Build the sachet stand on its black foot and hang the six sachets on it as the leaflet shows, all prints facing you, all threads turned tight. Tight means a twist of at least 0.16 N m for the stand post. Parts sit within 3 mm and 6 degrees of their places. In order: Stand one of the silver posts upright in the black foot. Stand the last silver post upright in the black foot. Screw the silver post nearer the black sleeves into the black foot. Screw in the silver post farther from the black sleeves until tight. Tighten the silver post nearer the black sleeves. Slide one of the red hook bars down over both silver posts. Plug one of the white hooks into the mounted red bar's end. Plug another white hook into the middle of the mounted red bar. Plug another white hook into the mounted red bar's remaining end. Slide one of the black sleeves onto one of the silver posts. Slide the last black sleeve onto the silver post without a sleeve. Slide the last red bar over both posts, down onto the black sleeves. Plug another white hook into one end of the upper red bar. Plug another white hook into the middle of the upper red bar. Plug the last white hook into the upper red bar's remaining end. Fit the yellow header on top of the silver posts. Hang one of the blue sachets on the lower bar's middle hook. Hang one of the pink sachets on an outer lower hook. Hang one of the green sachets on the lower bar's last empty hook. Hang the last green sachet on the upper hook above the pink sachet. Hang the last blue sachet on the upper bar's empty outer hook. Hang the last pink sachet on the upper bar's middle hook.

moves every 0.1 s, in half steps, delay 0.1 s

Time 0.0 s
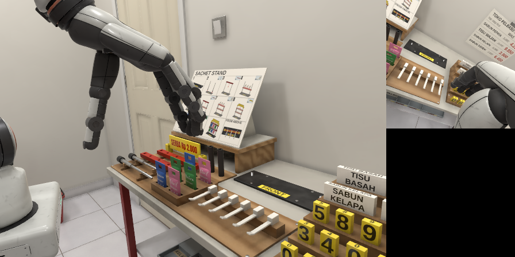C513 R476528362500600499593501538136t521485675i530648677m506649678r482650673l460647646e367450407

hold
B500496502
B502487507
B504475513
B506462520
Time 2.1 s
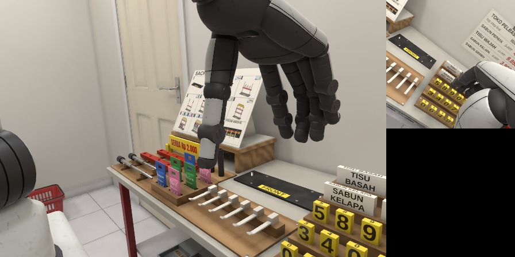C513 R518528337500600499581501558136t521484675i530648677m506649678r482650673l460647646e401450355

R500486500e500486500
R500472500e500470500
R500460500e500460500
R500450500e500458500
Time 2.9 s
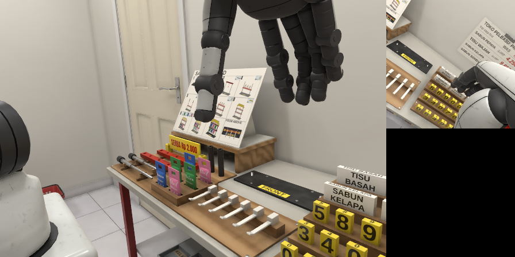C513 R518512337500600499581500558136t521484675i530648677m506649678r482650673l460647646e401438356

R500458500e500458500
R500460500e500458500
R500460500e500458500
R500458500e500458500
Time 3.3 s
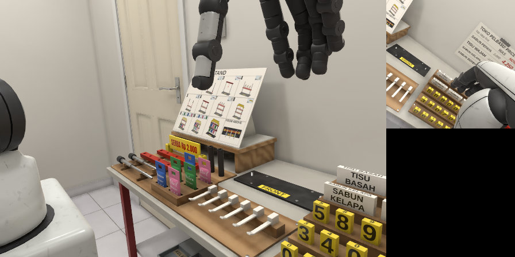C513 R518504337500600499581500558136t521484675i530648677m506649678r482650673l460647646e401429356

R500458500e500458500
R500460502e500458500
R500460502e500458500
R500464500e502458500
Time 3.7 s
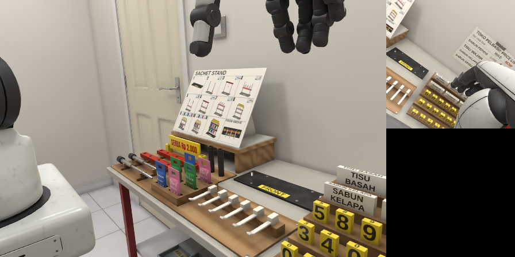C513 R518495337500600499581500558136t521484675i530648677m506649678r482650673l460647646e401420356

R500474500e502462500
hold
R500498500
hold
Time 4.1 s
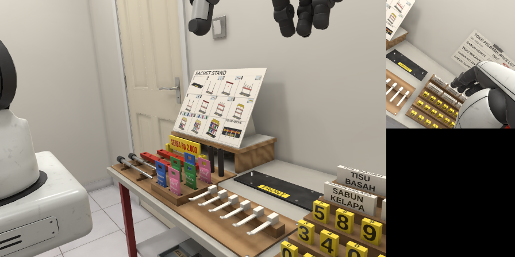C513 R518490337500600499581501558136t521484675i530648677m506649678r482650673l460647646e401412355

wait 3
Rr500499500
Ri502500500m501500500r500474501l501492504
Ri503500500m502500500r501432485l504456509
Ri503500500m503500500r503414443l509417484
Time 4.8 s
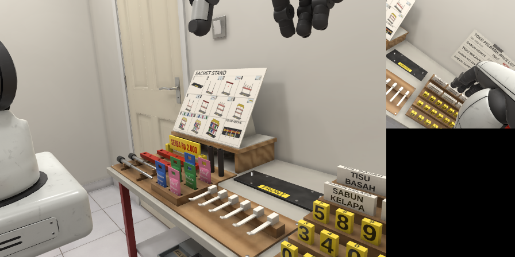C513 R518490337500600499581501558136t521485675i530648677m506649678r482641674l460645647e401413355

Rr503444429l509423442
Rr502481449l505463437
Rr501498482l501496461
Rr501500497l501501490
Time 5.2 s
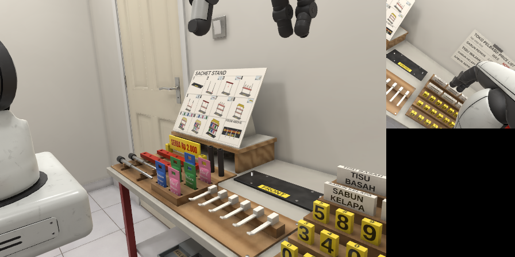C513 R518490337500600499581500558136t521484675i533648677m509649678r485557603l470553599e401413355

R498500502t500502501i500495501m500498500r500501494l501500495
R494504512t500507501i500489501m500492500r500501494
R491510524500498502500t500513501i500486500m500488500
R482518545502496506500t500513501i500489500m500488500l500500499
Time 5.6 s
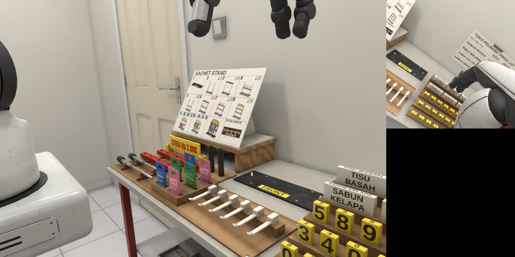C513 R518491338500600499581500558136t521486676i533642678m509646678r486557595l470555586e401413356

R472526565502496508500i500489500m500488500
R465532577502494508500i500488500m500488500
R461536582504494508500i501489500m500488500
R459536582506494508500t500502498i501488500m500488500
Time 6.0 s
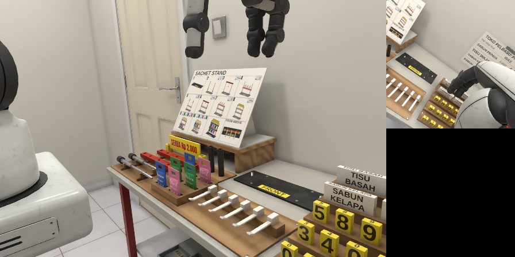C513 R512496351495600500579504561104t522501679i533625678m509629678r486557594l470555585e395414355

R459536580504492508500t500509499i500488500m500488500
R470526559504494506500t500511500i500488500m500488500
R485512529t500512500i500488500m500488500
Rt500512500i500488500m500488500
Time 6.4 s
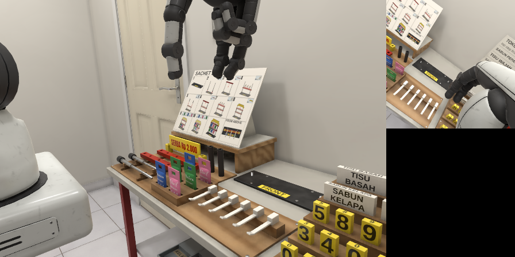C513 R504504367489599501576507565082t522508676i534609678m509613678r486557594l470555585e390415352

Rt500512500i500488500m500488500
Rt500511500i500487500m500488500
Rt500511500i500494500m500488500
Rt500511500i500496500m500495500
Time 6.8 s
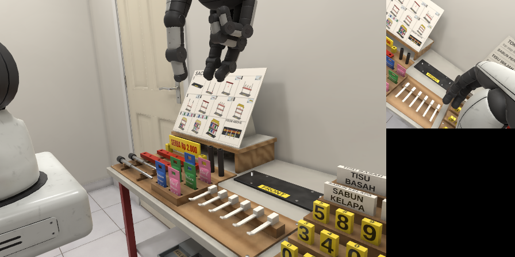C513 R503504368489599503576507565051t522523677i534593678m509597678r486557594l470555585e389415352

Rt500512500i500498500m500496500
Rt500512500
Rt500501500
Rt500508498i499495499m500494498r500500498l500500498
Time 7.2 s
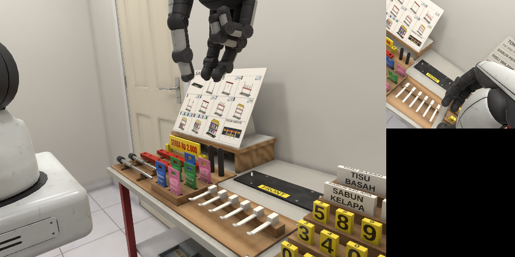C513 R504504368489599503576506565030t522538677i534589678m509590678r486557594l470555585e389415352

Rt499503500i499500500m500499500r500500499l501500500
R500502510t500504500i500501500l500500501
R501506524502498502500t500499500r500500501l500500501
R500514548502496504500t500502500
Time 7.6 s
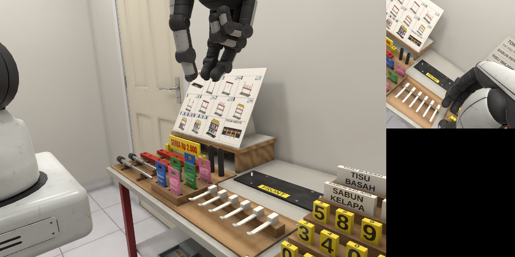C513 R504504368489599503576506565024t521543676i533588678m509587678r486557593l470555584e389415351

R499522572504494506500
R495526592504492506500
R496528598504492506500
R494528602506494506500
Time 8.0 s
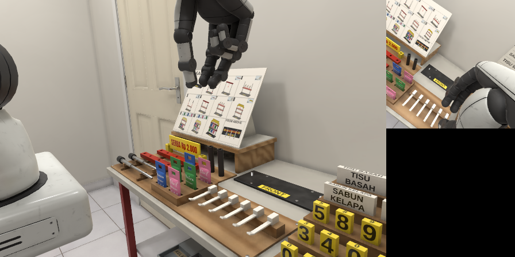C513 R503508383484599504572509568023t521544676i534588678m509588678r486557594l470555585e394414347

R494528602506494506500
R494528602506494506500
R494530606506496504500
R494528604506496504500
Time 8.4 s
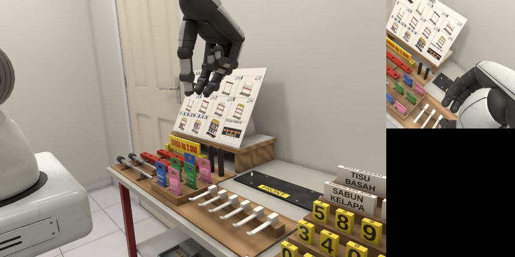C513 R502515405478598505568512572022t522545676i534588678m509588678r486557594l470555585e406412345

R492526602506496504500
R490530602508498502500
R484532601508498500500
R469532591508500496500
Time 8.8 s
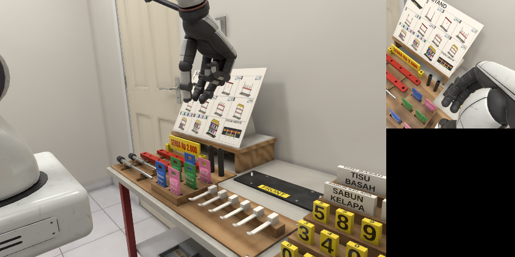C513 R500521428475597506565513575022t522545676i534588678m509588678r486557594l470555585e419411350

R451536584510504494500
R437538572512506492500
R426540565514506489500
R422540561514506489500
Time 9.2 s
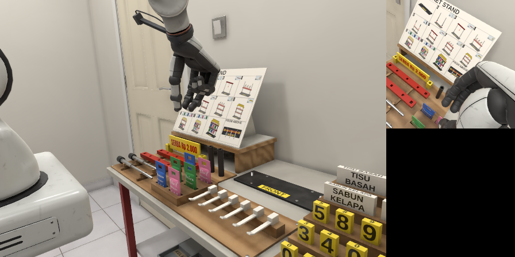C513 R491530447478597510566507575022t522545676i534588678m509588678r486557594l470555585e423411354

R418542561512508490500
R418540563510508490500
R418538561508508490500
R420536561508510490500
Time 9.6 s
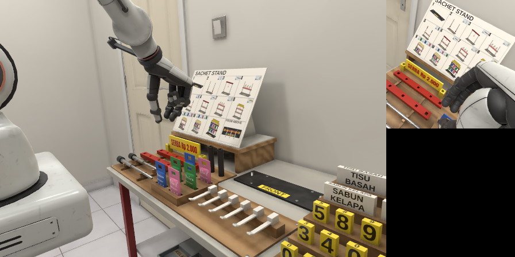C513 R475539461486597518570497572022t521545676i534588678m509588678r486557594l470555585e422411357

R418534563506510488500
R418534565506510488500
R418538563506508488500
R418540563506508488500
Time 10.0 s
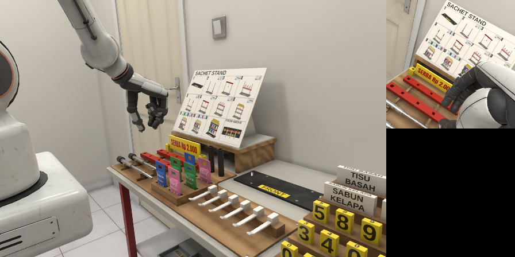C513 R459548475496597522574488566022t521545676i534588678m509588678r486557594l470555585e422413369

R420540561507510486500
R426544557507510486500
R432548551506508488500
R449556540504506492500
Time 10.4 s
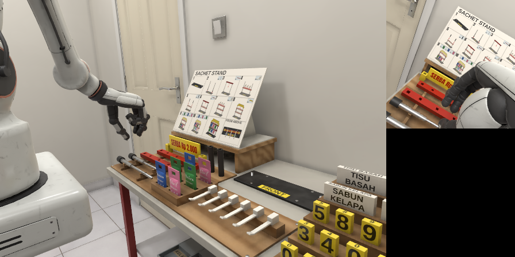C513 R442557489509596526577477559022t521545676i534588678m509588678r486557594l470555585e416420388

R471564529504502494500
R489568520
R497566516
R500556510
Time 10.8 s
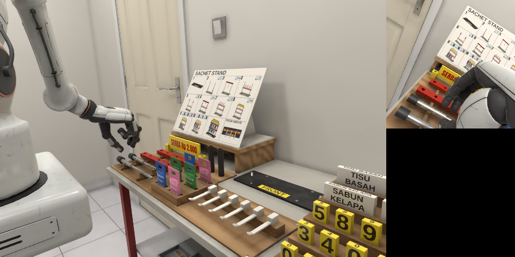C513 R435571497515595527577472557022t522545676i534588678m509588678r486557594l470555585e410431404

R502538506
R502520502
hold
hold
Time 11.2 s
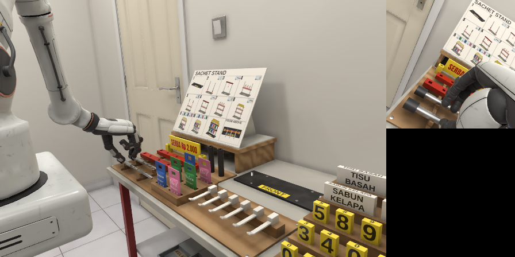C513 R435580499514595528577472557022t521545676i534588678m509588678r486557594l470555585e409437411

hold
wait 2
R500496496
hold
hold
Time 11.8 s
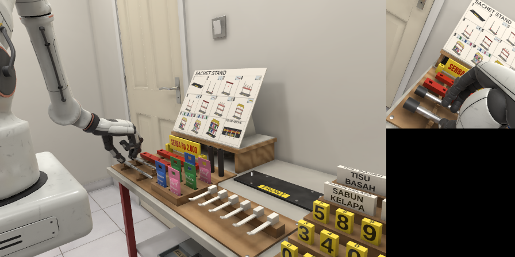C513 R435580499514595528577472557022t521545676i534588678m509588678r486557594l470555585e409437411

hold
R502506500
R502514500
R502524500500502500500
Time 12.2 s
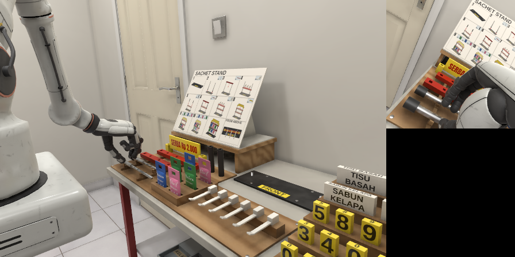C513 R435581499514595528577472557022t521545676i534588678m509588678r486557594l470555585e409438412

R500528500
R500526498
R502516500
R502508498
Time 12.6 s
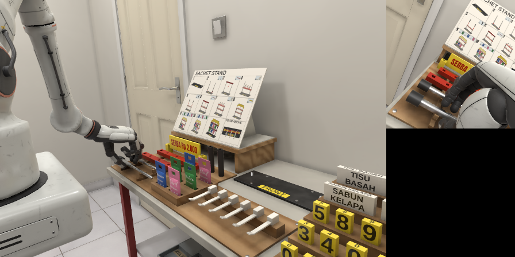C513 R435587499514595527578472556022t521545676i534588678m509588678r486557594l470555585e408442415

hold
R500498498
hold
Rt500502500i500497500m500497500
Rt500504500i500495500m500495500
Ri500495500m500495500
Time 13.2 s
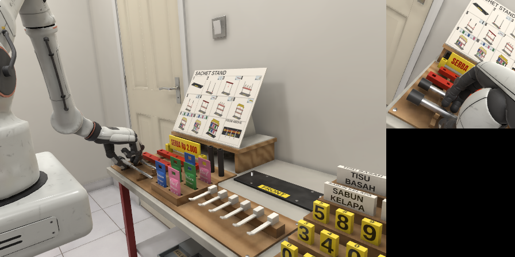C513 R435588499514595527578472556021t522545676i534587678m509588678r486557594l470555585e408443416

Rt500501500i500495500m500495500
Rt500499500i500499500m500495500
Rm500495500
Rt500506498i499495498m500497498
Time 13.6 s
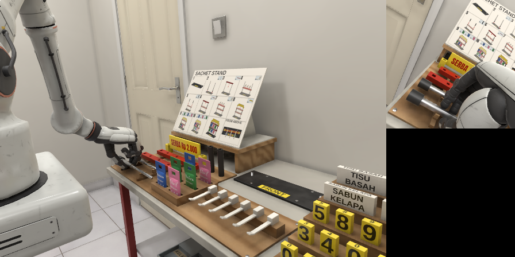C513 R435587499514595528578472556015t522546677i534584679m509581679r486557594l470555585e408443416

Rt501519495i498489497m500493496r500501497l501501497
Rt503530490i497484495m499488494r500500496l501501496
Rt503531489i497483494m499486493r500500496
Rt503531488i497483493m499485492r500500496l501501496
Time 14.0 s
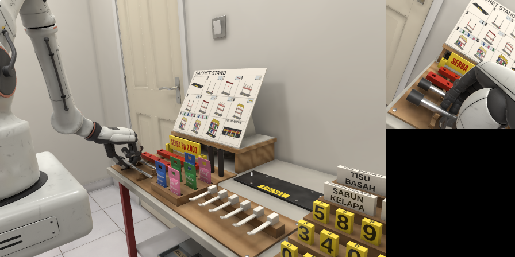C513 R435587499514595527578472556011t522549676i534582678m509580678r486557591l470556582e408443416

Rr500500496
Ri497485494m499484492r500501496l500501497
R498494500i498486495r500501496l500500497
R500484498r499501496l500501497
